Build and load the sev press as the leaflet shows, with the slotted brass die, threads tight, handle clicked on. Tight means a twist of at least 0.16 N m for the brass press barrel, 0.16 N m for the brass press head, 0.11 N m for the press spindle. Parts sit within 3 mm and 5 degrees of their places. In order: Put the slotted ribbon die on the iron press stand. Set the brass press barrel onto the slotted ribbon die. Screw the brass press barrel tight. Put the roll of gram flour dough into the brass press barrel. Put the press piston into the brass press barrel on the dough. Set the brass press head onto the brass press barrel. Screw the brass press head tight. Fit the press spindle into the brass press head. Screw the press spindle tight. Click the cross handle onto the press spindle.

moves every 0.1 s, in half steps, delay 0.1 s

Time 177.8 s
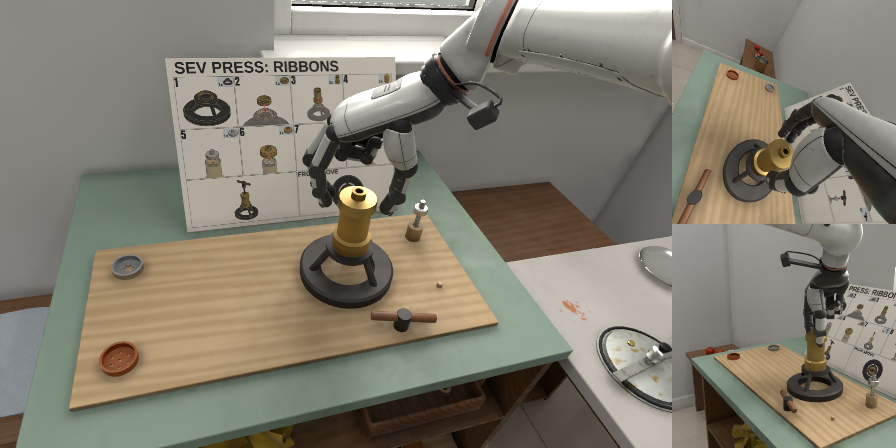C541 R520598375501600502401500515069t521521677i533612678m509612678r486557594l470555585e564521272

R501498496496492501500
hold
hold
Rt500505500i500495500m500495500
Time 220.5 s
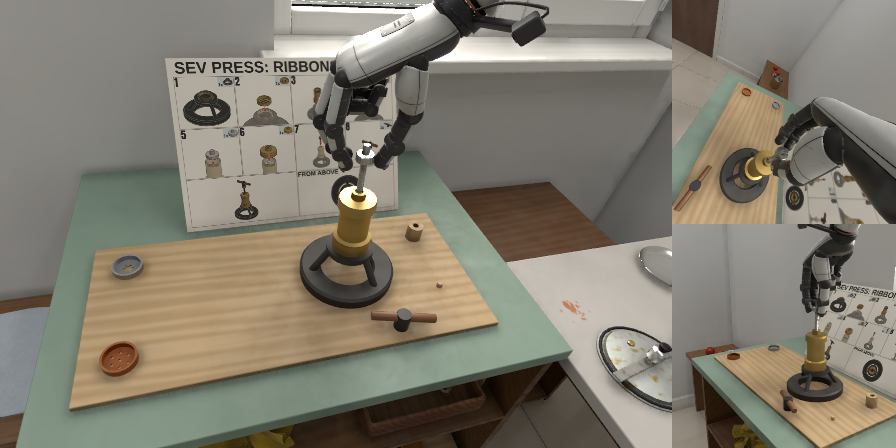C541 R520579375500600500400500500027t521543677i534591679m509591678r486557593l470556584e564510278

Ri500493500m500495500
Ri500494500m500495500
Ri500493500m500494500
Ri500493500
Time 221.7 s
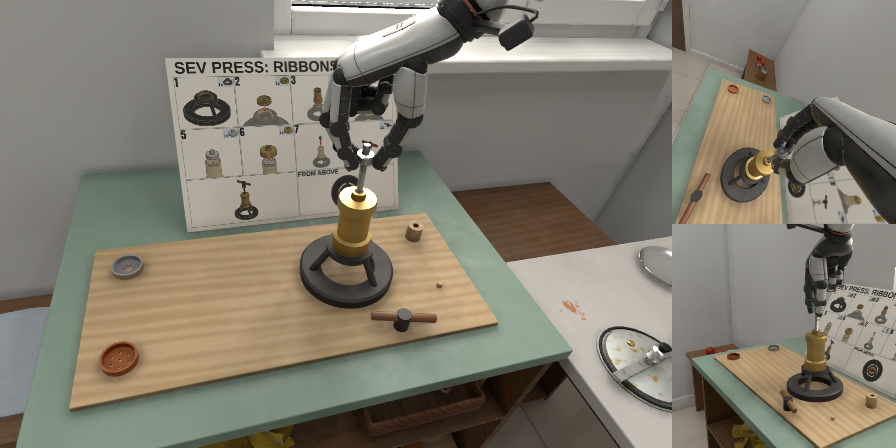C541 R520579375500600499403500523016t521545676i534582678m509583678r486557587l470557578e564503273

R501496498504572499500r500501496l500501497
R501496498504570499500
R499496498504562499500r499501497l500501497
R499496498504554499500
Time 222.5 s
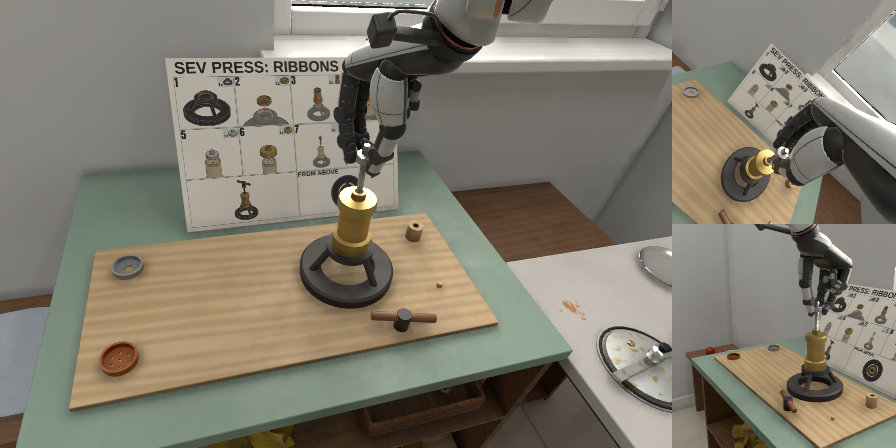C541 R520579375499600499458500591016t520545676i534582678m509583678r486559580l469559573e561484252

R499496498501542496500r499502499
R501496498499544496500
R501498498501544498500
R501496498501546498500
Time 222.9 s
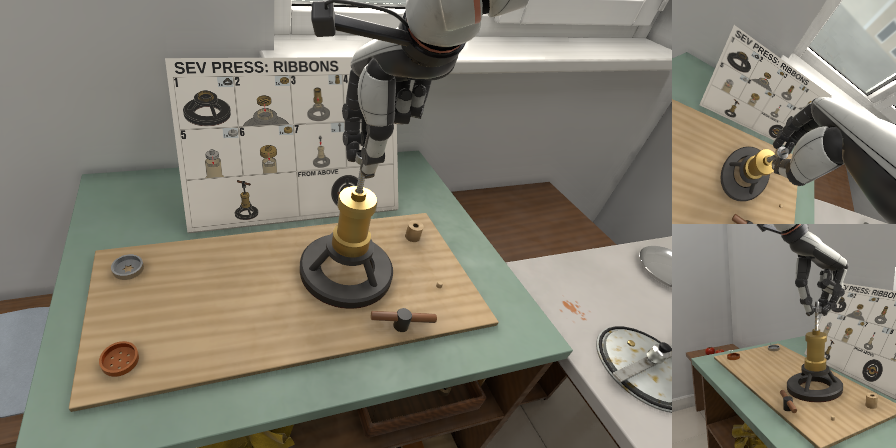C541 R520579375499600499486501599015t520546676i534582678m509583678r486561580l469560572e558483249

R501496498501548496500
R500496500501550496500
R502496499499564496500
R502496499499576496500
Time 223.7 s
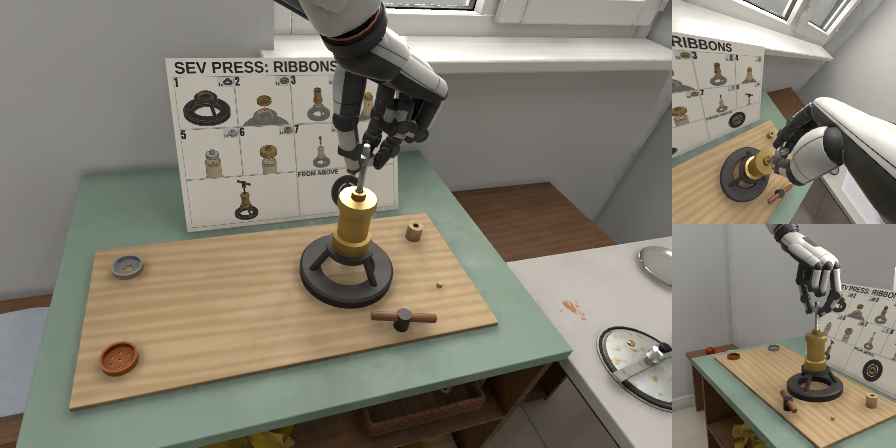C541 R520579375499600501577500564016t520546676i534582678m509583678r485561580l469560572e545492257

R501496498498566499500
R501496498499552498500
R499496498499526498500
hold
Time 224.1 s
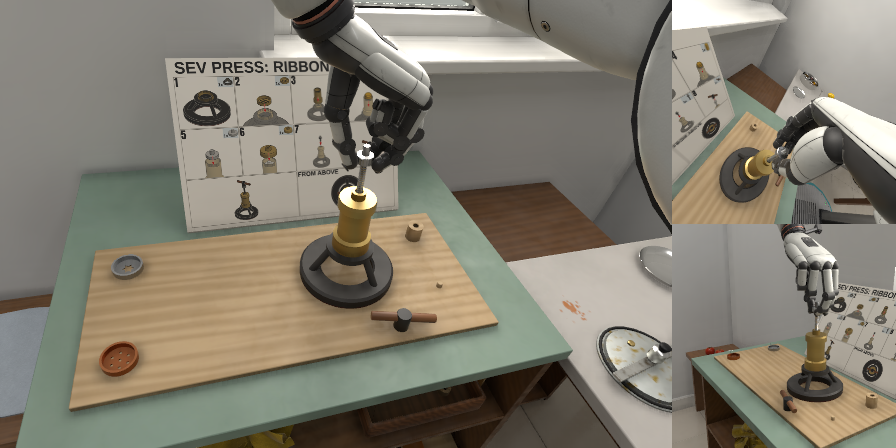C541 R520580375500600501597500526015t520546677i534582678m509583678r485561580l469560572e537507268

hold
Rt503515496i498491497m500492497
Rt501506499i499497499m500497499
Rt500499500i500501500m500501500
Rt500499500i500501500
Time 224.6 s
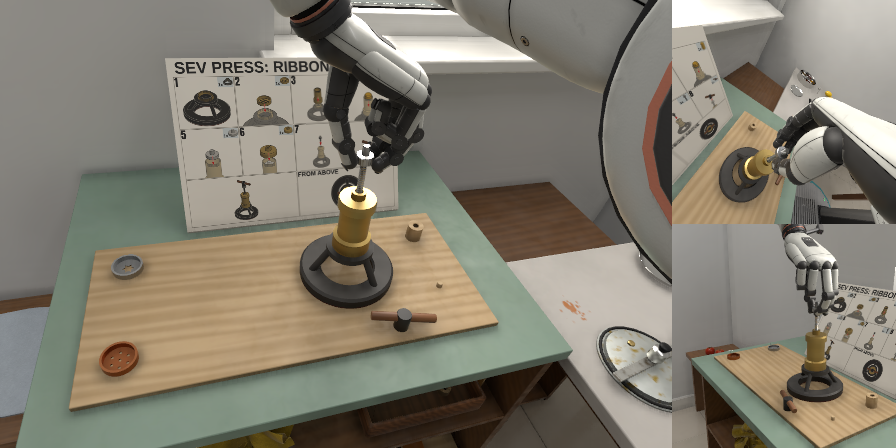C541 R520579375500600500597500525017t520545677i535583678m509584678r485561580l469560572e537509269

Rt500498500i500501500m500502500
Rt500498500i500502500
Rt500495499i500506499m500505499r500499501l500499501
Rt501493500i500512499m500510499r501496504l501497504
Rt501496500i499509500r500497509l502496506
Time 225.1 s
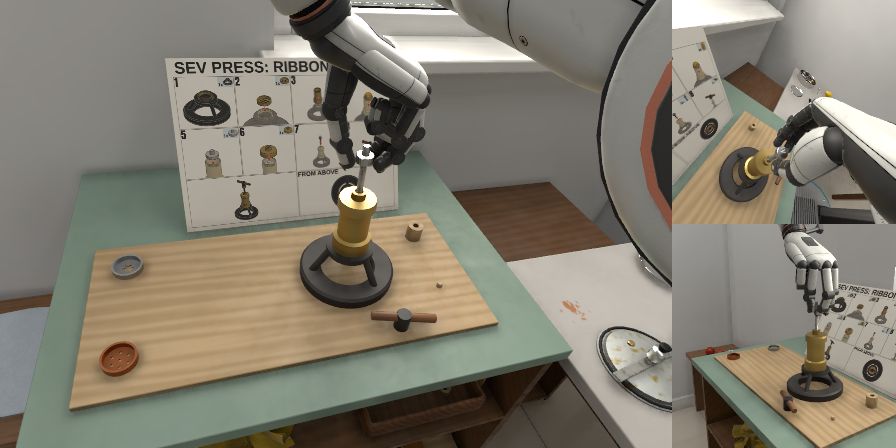C541 R520579375500600500597500525022t520543677i535586679m509587679r485561580l469560572e536510269

Ri499505500m500505500r500500507l501499506
R504498499500498500500i499500500m500500501r500499505l500499504
R504498499500476500500m500499500r500500503l500500502
R501498498500450500500r500500503l500500502
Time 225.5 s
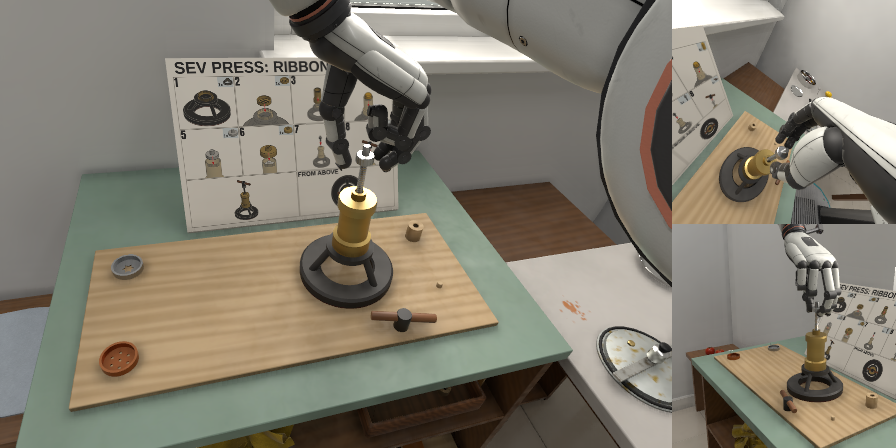C541 R520579375500600500597500526036t521538677i534595678m509596678r486558588l469557579e536509269

R501496496501438502500r500500503l501500502
R501496498501432502500r500500503l501500502
R504496499501424502500l501500502
R501496498501418502500r500499502l500500502
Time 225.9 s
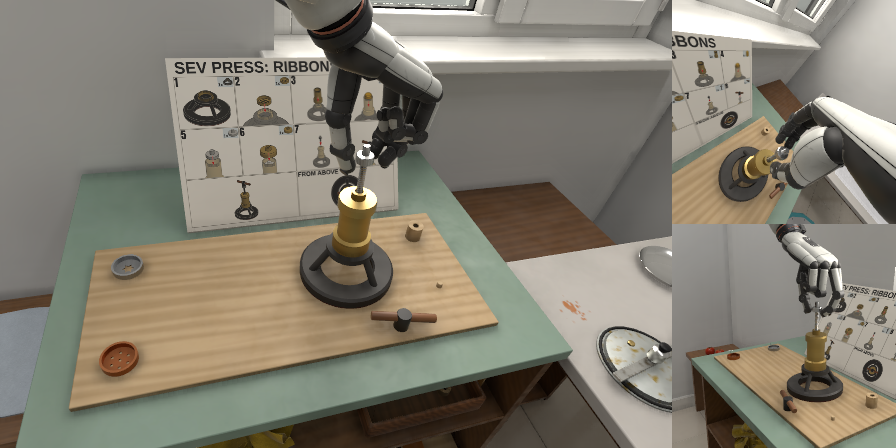C541 R520580375501600499577500564035t521538677i534595678m509595678r486558592l469556582e543495260

R503496497501412504500
R501496498503418503500l500499502
R503496497503434503500
R501498498501448504500
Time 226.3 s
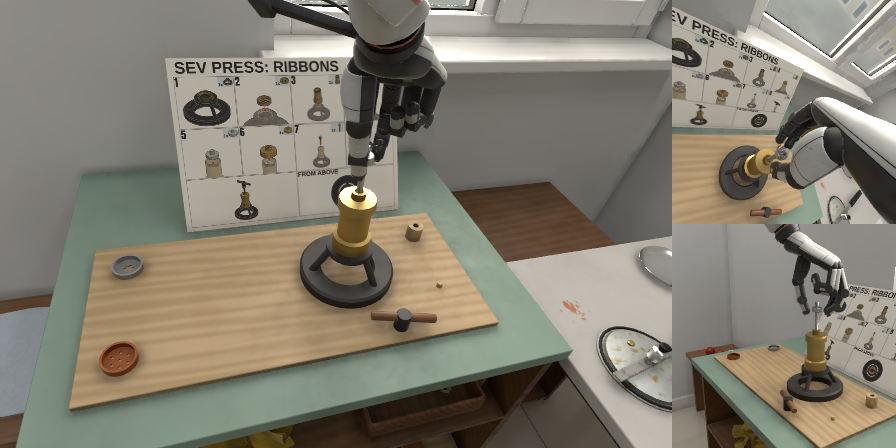C541 R520580375501600498531501595035t521538677i534595678m509595678r486557594l469556584e552485250

R504498499501452504500l501500500
R504496499501454504500
R504496499501456504500
R502498499501456504500
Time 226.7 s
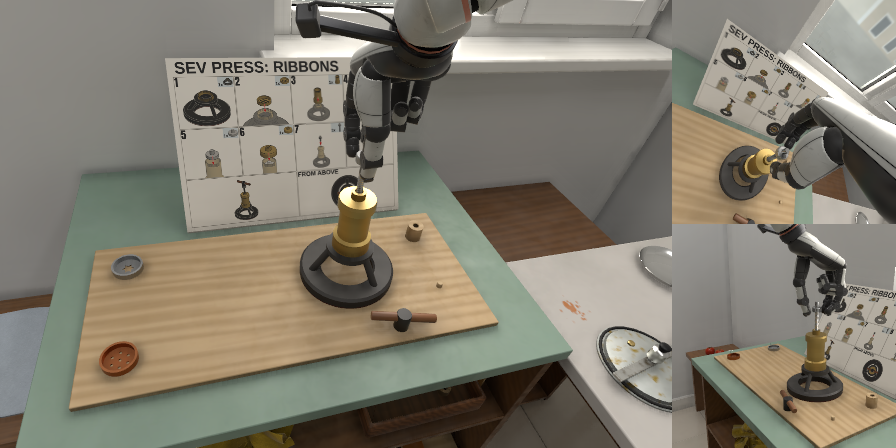C541 R520579375501600500487501599035t521538677i534595678m509595678r486557594l470555585e557483249

R502498499501456504500
R502496499499456502500
R502496499499454502500
R501498498499452504500
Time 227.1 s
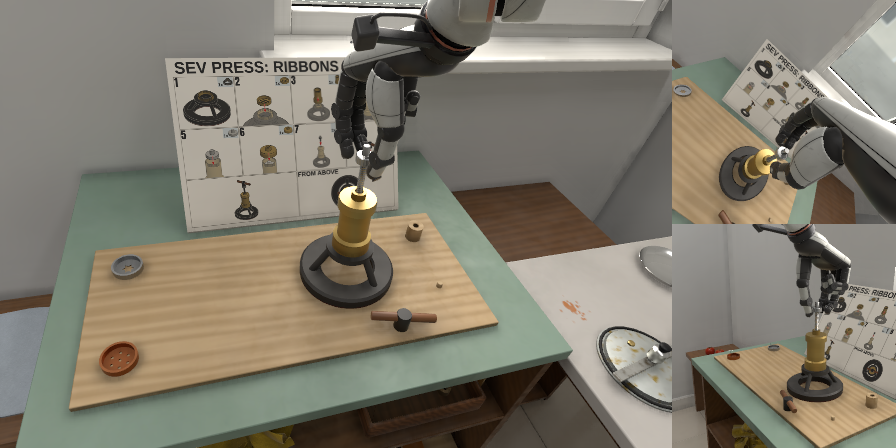C541 R520579375501600500455501589035t521538677i534595678m509595678r486557594l470555585e560484252

R501500498499450504500
R502498499499446504500
R502498499499438502500
R501498498499432502500
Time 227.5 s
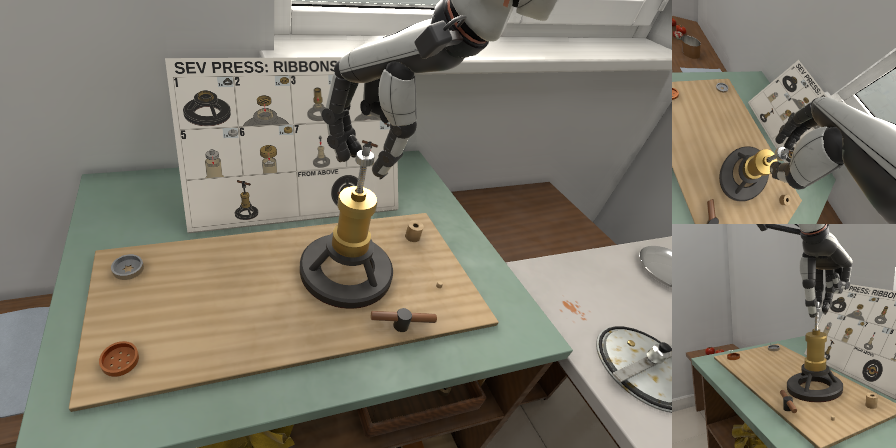C541 R520579375501600500425500566035t521538677i534595678m509595678r486557594l470555585e563488258

R501500498499430502500
R501500498497430503500
R501500498497434503500
R501500498496456501500
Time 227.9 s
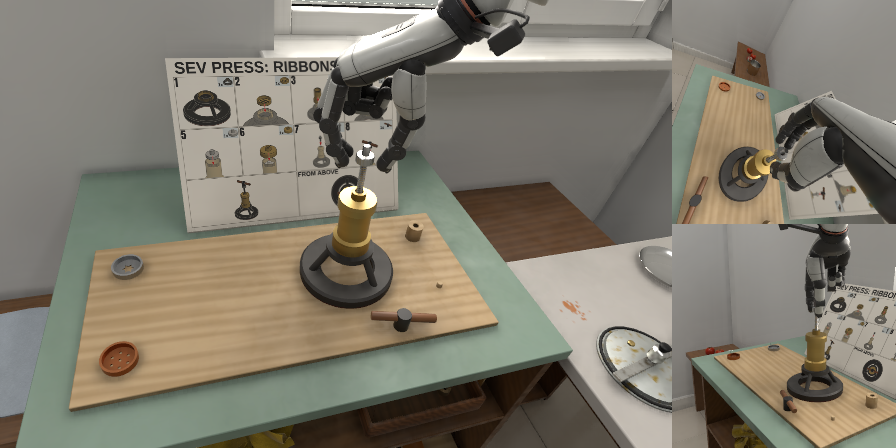C541 R520579375501600501402500520035t521538677i534595678m509595678r486557594l470555585e564501271

R501500498496482501500
R499498496
hold
hold
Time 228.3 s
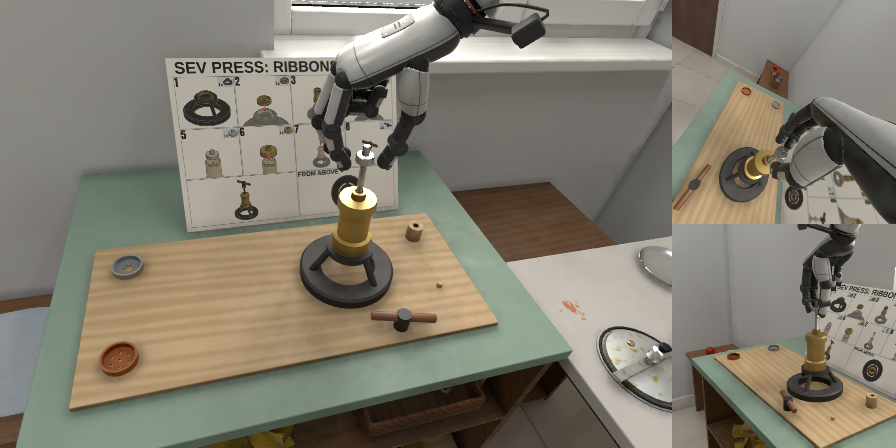C541 R520579375500600500400500500035t521538677i534595678m509595678r486557594l470555585e564509278

hold
Rt500504500i500497500m500496500
R501498498t500505500i500496500m500495500
Rt500505500i500496500
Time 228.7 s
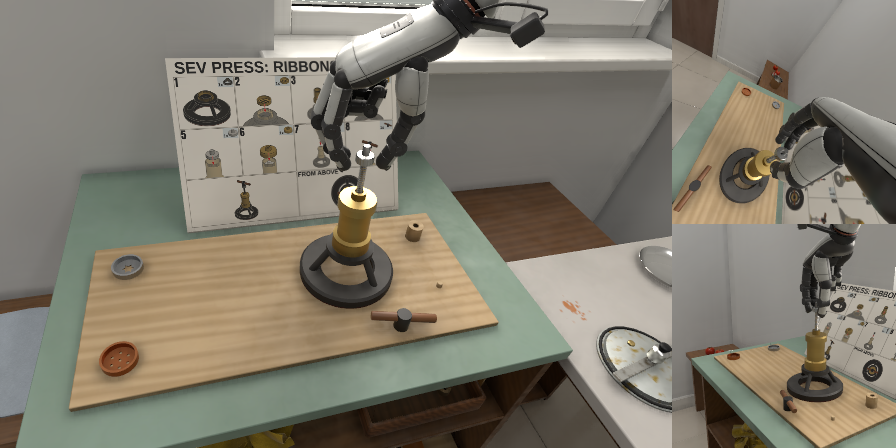C541 R520579375500600500400500500032t521540677i534593678m509593678r486557594l470555585e564510278

Rt500505500i500496500m500495500
Rt500505500i500496500m500495500
Rt500499500i500496500m500495500
Ri500496500m500495500
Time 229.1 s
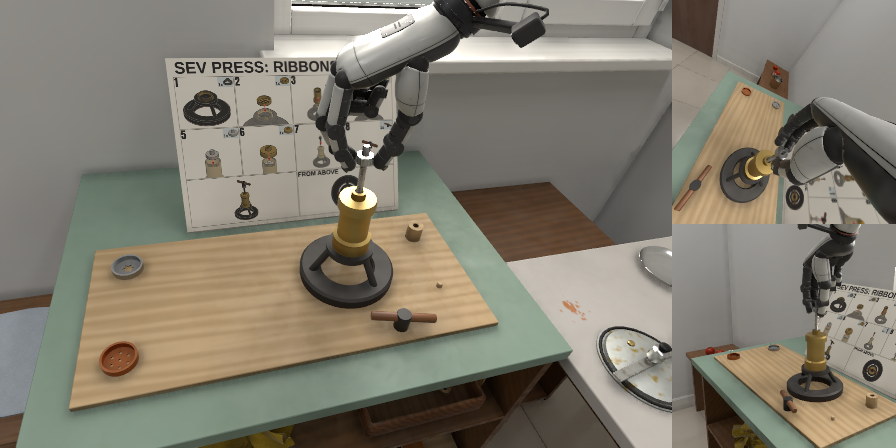C541 R520579375500600500400500500023t521544677i534589678m509588678r486557594l470555585e564510278

Ri500496500m500495500
Ri500495500m500499500
Ri500495500m500501500
Ri500495500
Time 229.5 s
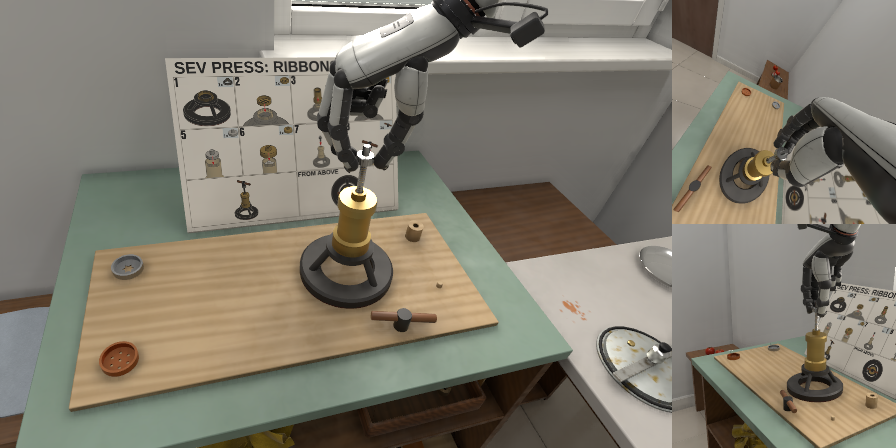C541 R520579375500600500400500500020t521542677i534583678m509584678r486557594l470555585e564510278

Rt501507499i499498499m500496499l500500499
Rt501513497i499496498m500493498r500501496l500501497
Rt502518495i498493497m499491497r500500496l501500496
R501498498500508500500t501514496i499494498m499493497r500500496l501501496
R501498498502532499500t501512497r500500496l501501496
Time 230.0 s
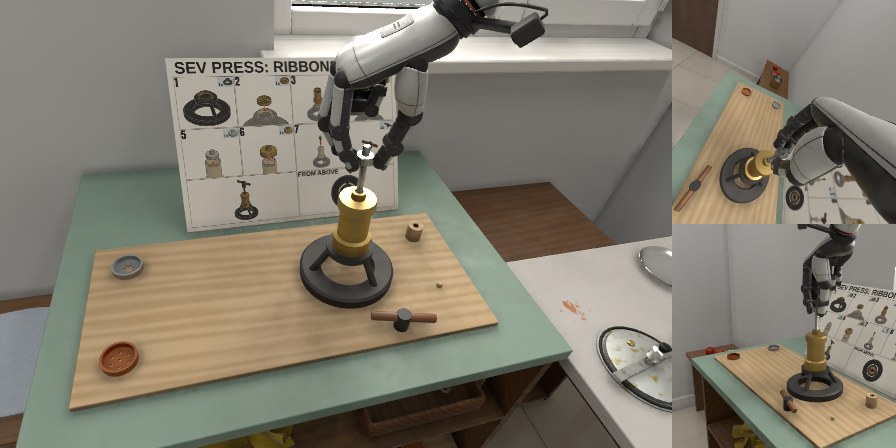C541 R520579375500600500400500500017t521544677i534583678m509583678r486557591l470556582e564510278

R499498498502554499500m500494497r500500496
R499498498502566499500t501514496i498493497m500493497r500501496l500501497
R501498498502572499500t501516496i498492497r500501496l500501497
R501498498502576499500t502518495i498491497m500492497r500501496l500501497
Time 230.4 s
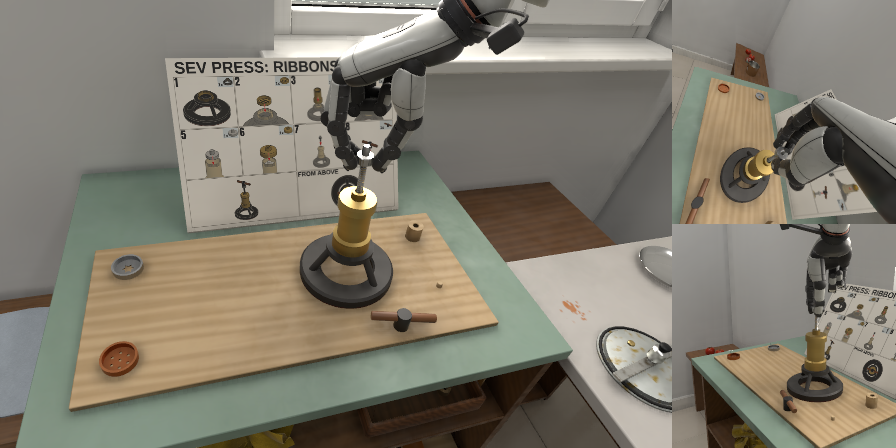C541 R520580375500600499404500528016t521545676i534582678m508582678r486557587l470557578e564497268

R501498498504568499500m500492496r499501496l500501497
R499498498504558499500m500491496r499501497l500501497
R501498498501550498500r499502497
R501498498501548498500
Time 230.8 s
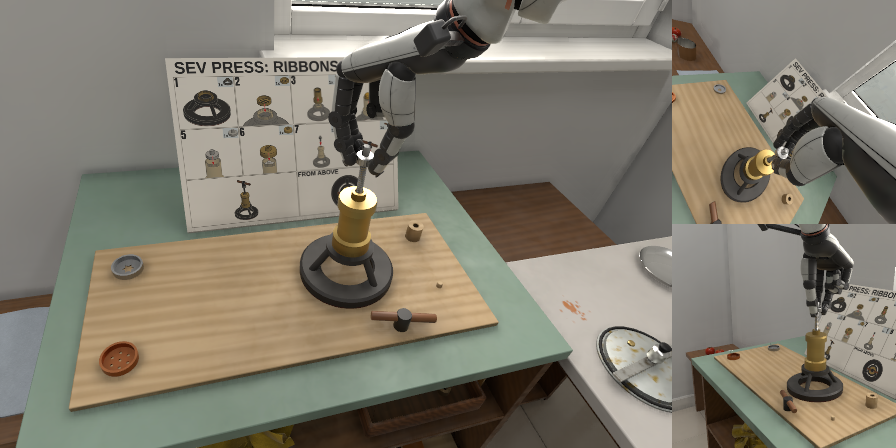C541 R520580375499600499431500572016t521545676i534582678m509582678r486558582l469558574e562487256

R501498498503548497500
R499498496503546497500r500502499
R499498498501544498500
R501498498501542496500
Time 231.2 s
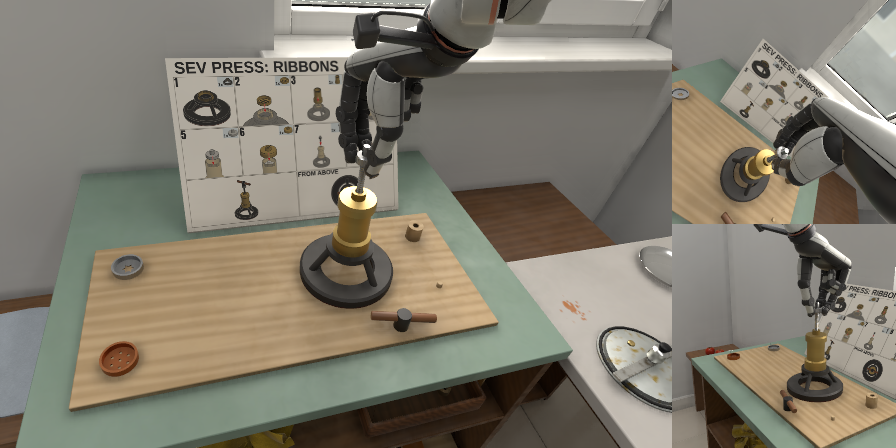C541 R520580375499600500466500594016t521545676i534582678m509582678r486560580l469559573e560483250

R501498498501542496500
R501498498501546498500
R499498498499548498500
R499498498499550496500
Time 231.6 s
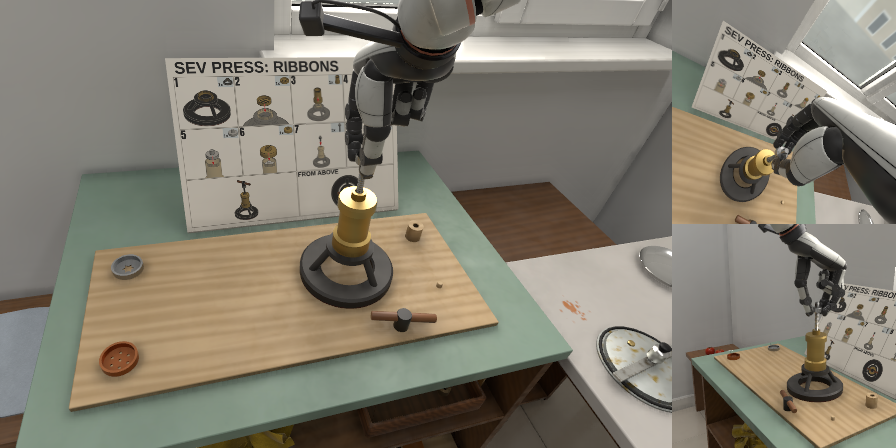C541 R520580375499600500498500600016t521545676i534582678m509582678r486561580l469559573e557483249

R499498498501556496500
R499498498501572496500
R501498498501582496500
R499498498499584496500
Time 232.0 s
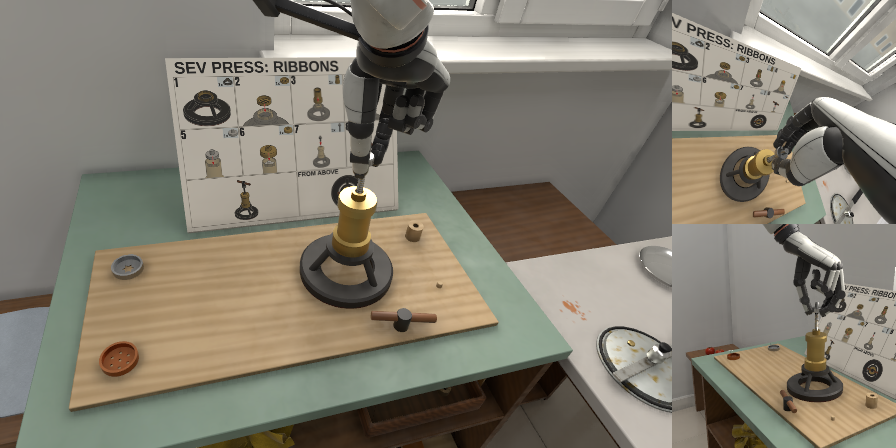C541 R520580375499600500541501591016t521545676i534582678m509582678r486561580l469559573e551486251

R499496498499582496500
R499496498499574496500
R499498498499568498500
R499496498499560498500
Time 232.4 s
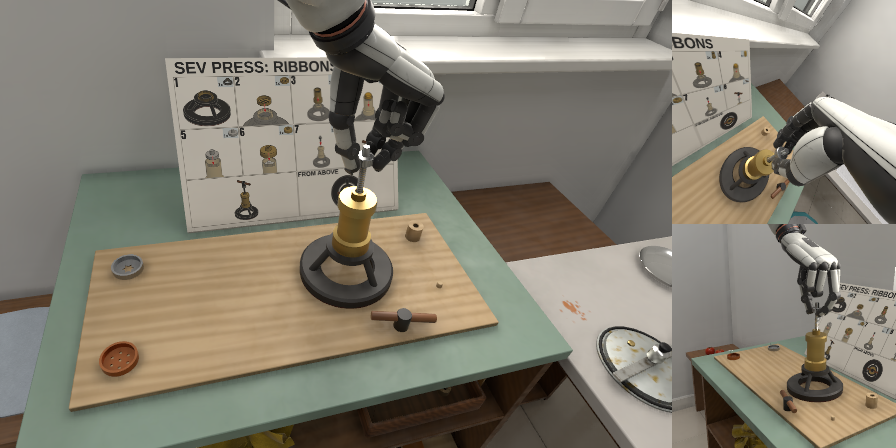C541 R520580375500600501586500552016t520545676i534582678m509583678r486561580l469559573e541498262

R499496498498536499500
hold
R499496498498502501500
hold
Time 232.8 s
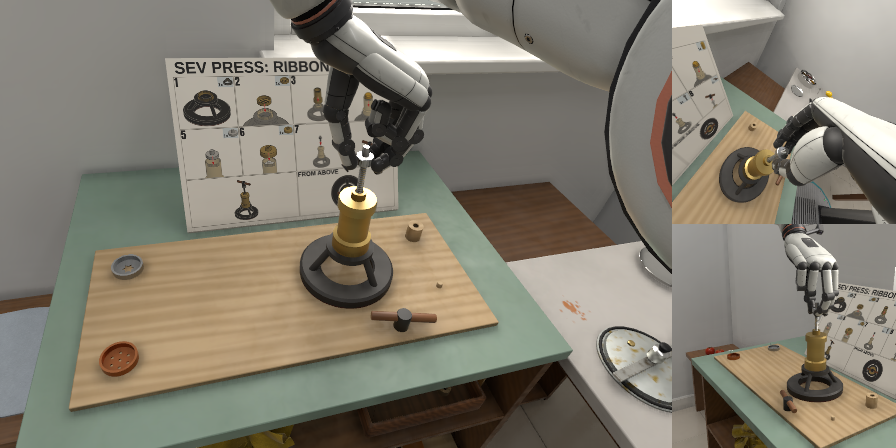C541 R520580375500600500597500525016t520545676i534582678m509583678r486561580l469559573e537509269

Rt504515496i498493498l500501499
Rt503512497i499494498m499493497
Rt501504499i500498499m500498499l501500500
Rt499500500i500500499m500501500l500499501
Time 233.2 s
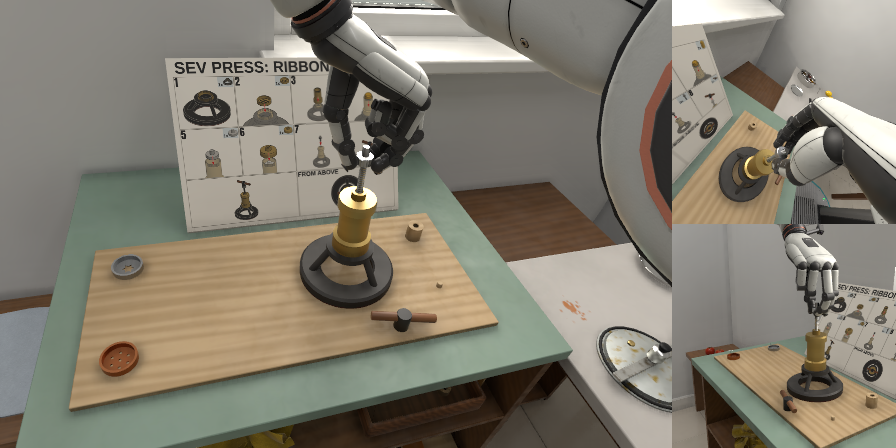C541 R520580375500600500597500525016t521545676i534583678m509583678r486561579l469560572e537510270

Rt499499500i500501500m500501500
Rt499498500i499501500m500502500
R501498498t500497500i500502500m500502500l501500500
Rt500494500i500507500m500507500r500499502l501499502
Rt501494500i500511500m500511499r500500505
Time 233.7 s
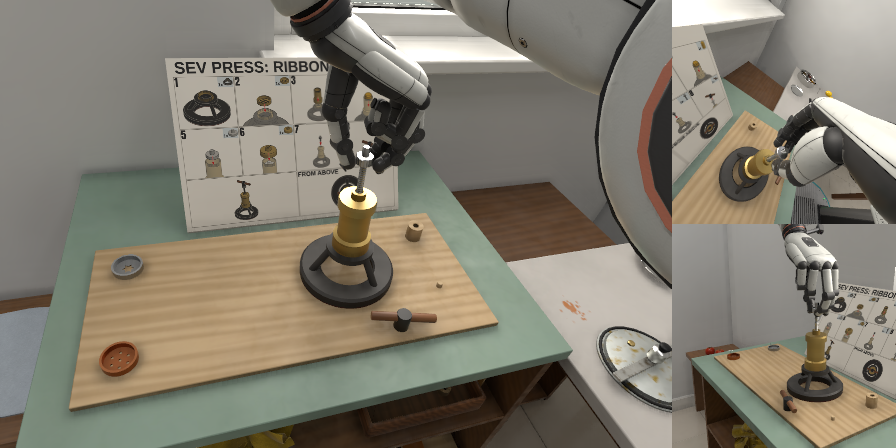C541 R520580375500600500597500525021t520543677i534585678m509586678r486561579l468559573e537510270

Rt501497500i499509500m500508499r500498505l501498508
Ri499504500m500503500r500497509l501499505
R502498499500496500500
R502498499500474500500i500499500r500501505l500500502
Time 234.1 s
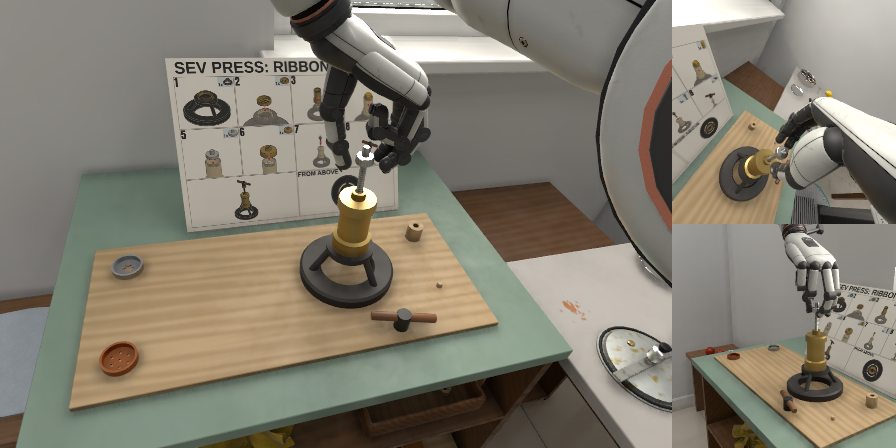C541 R520580375500600500597500525036t521538677i534596678m509596678r486559586l469557579e537510270

R503498497500450500500r500500503l500500502
R503496495501436502500r500500503l500500502
R501496498502428501500l501500502
R502496499502420501500r500499502l501500502
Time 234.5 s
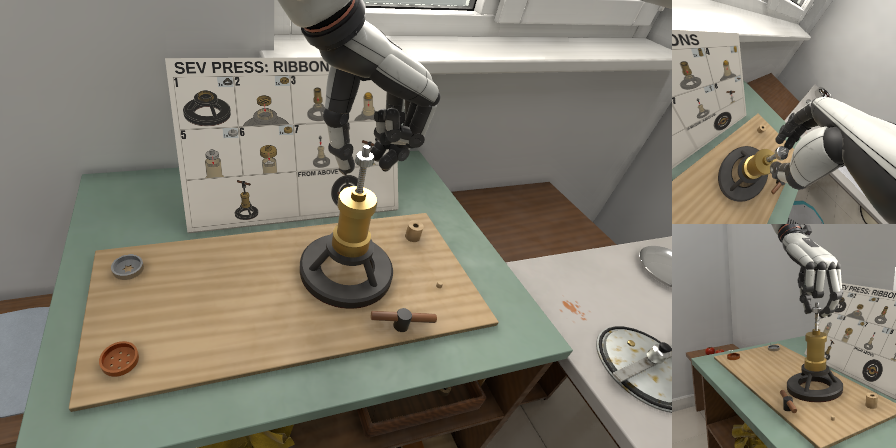C541 R520580375500600499584500554035t521538677i533595678m509595678r486558592l469557581e541498262

R501496498501416502500
R503496497501412504500l500499501
R501496498501420504500l500499501
R503496497503438503500
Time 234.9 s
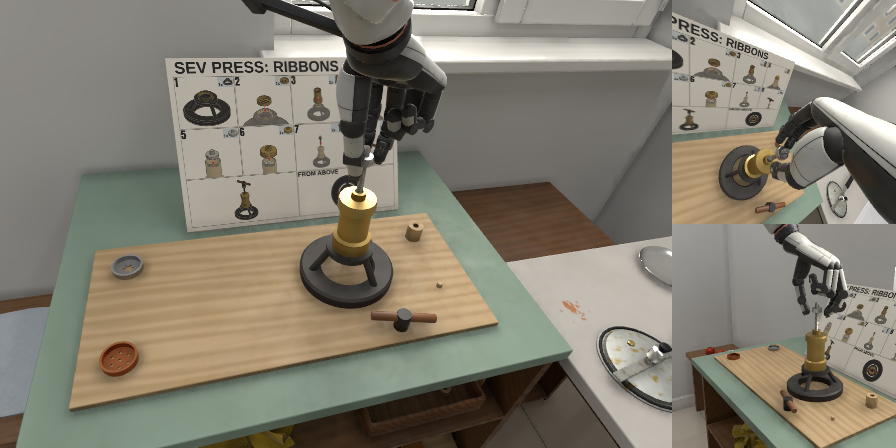C541 R520580375501600498535501594035t521538677i534595678m509595678r486557594l470557583e551486252

R501498498503450503500l501499501
R504498499501454504500
R504496499499454504500
R504496499501456504500
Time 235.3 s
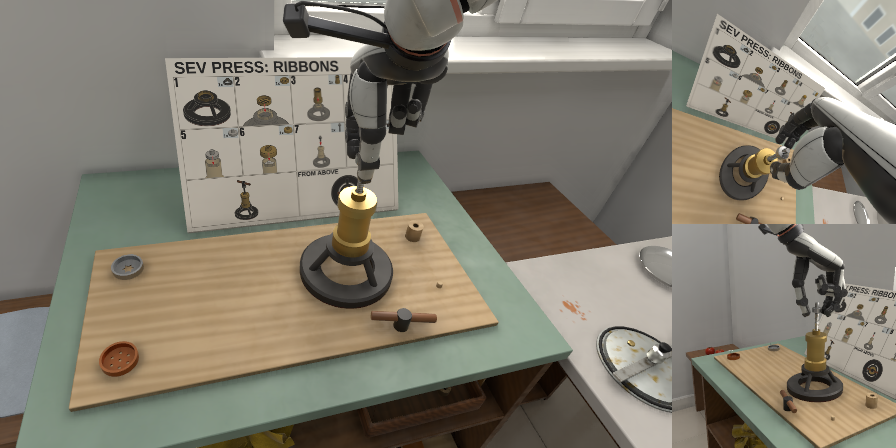C541 R520580375502600499494501600035t521538677i533595678m509595678r486557594l470555584e556483249

R502496499501458504500
R502498499499458504500
R502498499499456504500
R502498499501452504500
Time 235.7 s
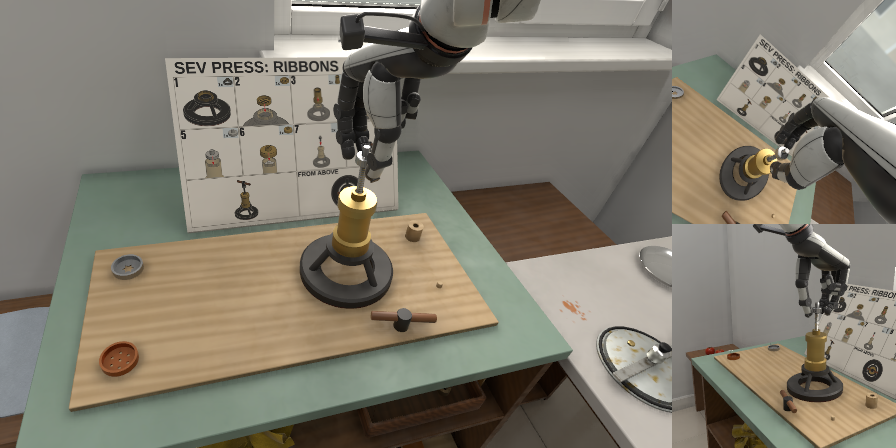C541 R520580375501600500462501592035t521538677i533595678m509595678r486557594l470555585e560483251

R501496498501450504500
R502498499499450502500
R500498500499446502500
R501500498499434502500
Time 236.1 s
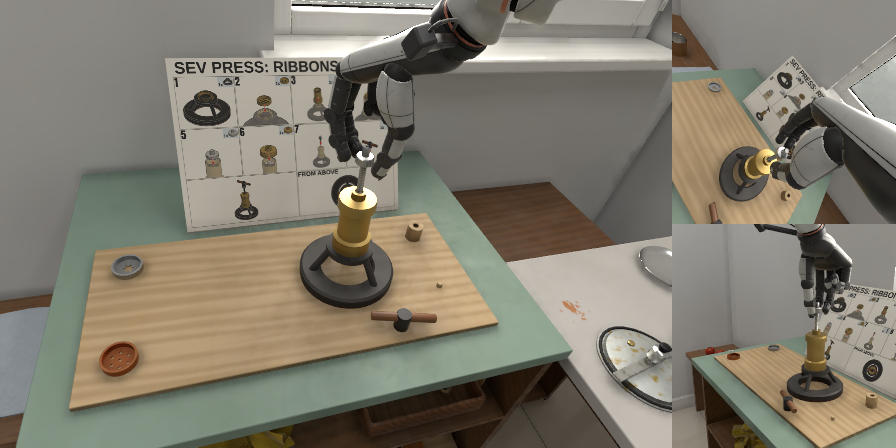C541 R520580375501600501431500572035t521538677i533595678m509595678r486557594l470555585e562487256

R501498498499426502500
R502498499497428503500
R501500498497432503500
R501500498497438503500
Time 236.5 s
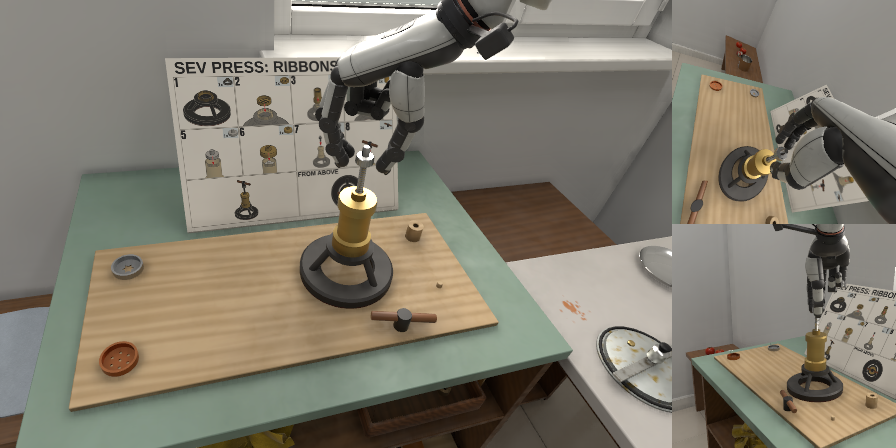C541 R520580375501600502406501535035t521538677i533595678m509595678r486557594l470555585e564498268

R501500498496464501500
R501500498496486501500
R501498496
hold
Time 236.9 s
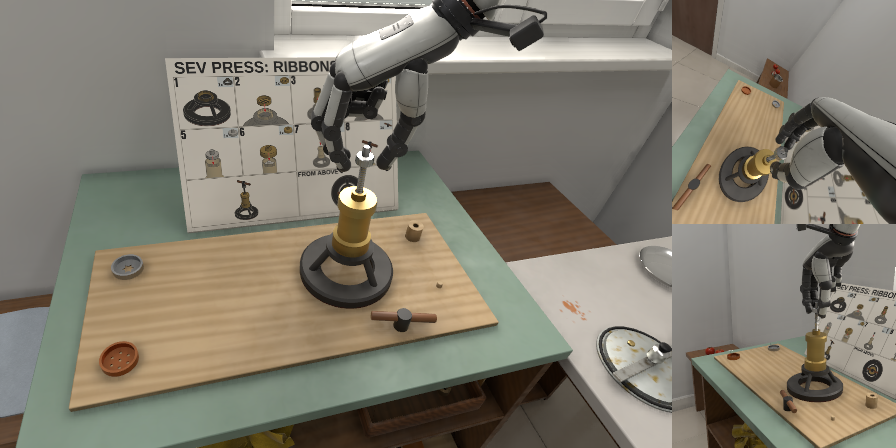C541 R520580375500600501400500499035t521538677i533595678m509595678r486557594l470555585e564509277

Rt501503500i500497500m500497500
Rt501505500i500495500m500494500
hold
Rt500504500i500495500m500494500
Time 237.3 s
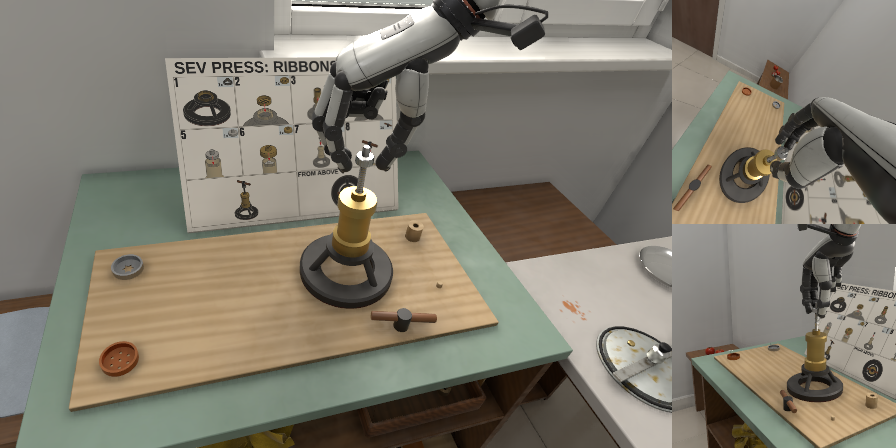C541 R520580375500600500400500499030t521541677i534592678m509592678r486557594l470555585e564510278

Rt500504500i500495500m500494500
Rt500501500i500495500m500494500
Rt500499500i500495500m500494500
Ri500495500m500499500
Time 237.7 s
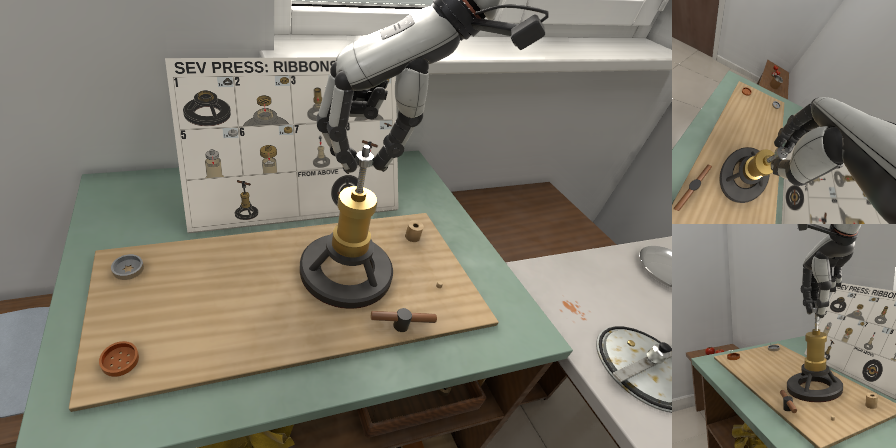C541 R520580375500600500400500499020t522544677i534586678m509585678r486557594l470555585e564510278

Ri500494500m500500499
Rt500509498i500498499m500496498r500501499l500500499
Rt501515497i499496498m500493497r500500496l501500496
Rt501516496m500492497
